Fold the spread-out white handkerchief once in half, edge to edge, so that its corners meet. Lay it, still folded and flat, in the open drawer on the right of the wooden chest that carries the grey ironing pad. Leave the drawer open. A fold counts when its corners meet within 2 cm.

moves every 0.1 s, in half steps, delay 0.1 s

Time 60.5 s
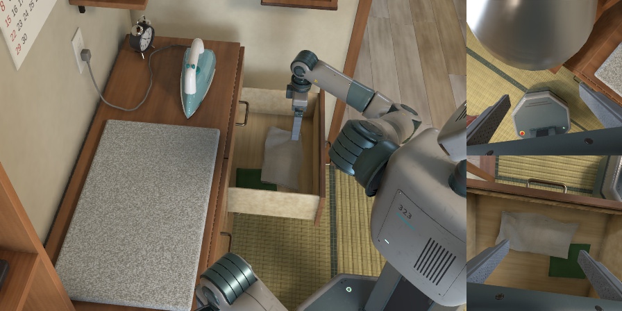C550 R559832565500600500489500401128e629783520 L501758344500600500437500578128e565709291

R497474488
hold
hold
hold
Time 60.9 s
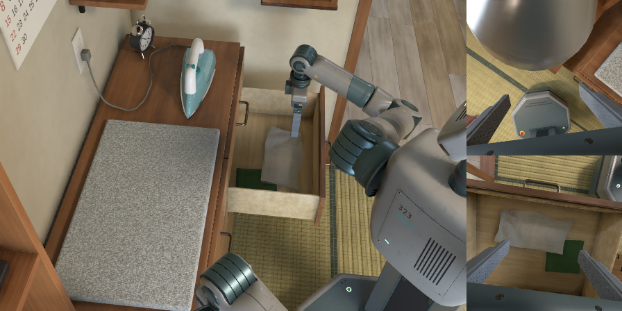C550 R558826563500600500489500401128e629781522 L501758344500600500437500578128e565709291

hold
hold
hold
hold
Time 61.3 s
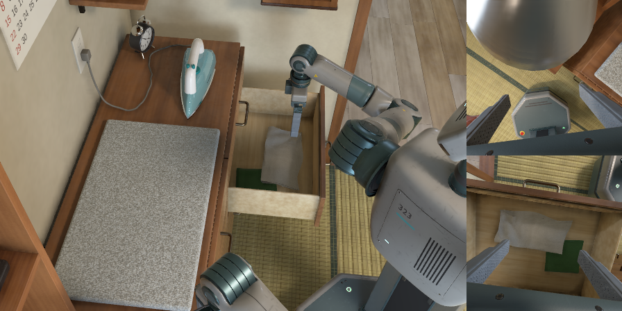C550 R558826563500600499489499401128e629781522 L501758344500600500437500578128e565709291

hold
hold
hold
